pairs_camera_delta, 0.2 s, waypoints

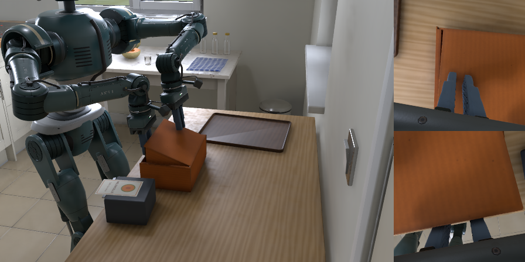R -153 55 1302, 11 91 40, -22 41 -88, 26. L -54 -19 1376, 17 93 34, -36 38 -85, 12. Base. Camera 1536, -1 -91 -42

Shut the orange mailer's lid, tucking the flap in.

R: position x=-24 y=-1 z=-40 rotation rx=-4.6 ry=-3.2 rz=-4.8 | L: position x=-2 y=+8 z=+3 rotation rx=+0.1 ry=+0.0 rz=+0.1 grip=+1 | base forward=+0 left=+0 turn_left=+0.0
